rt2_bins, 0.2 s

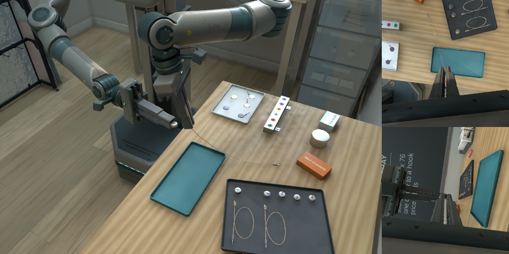R 577 467 146, 17 99 0, 0 0 -100, 7. L 569 521 160, -7 25 -97, 97 25 0, 5. Camera 1120 831 721, -65 -36 -67, -48 88 0

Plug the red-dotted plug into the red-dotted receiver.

0 128 128 128 128 128 128 254 129 124 128 128 128 128 255
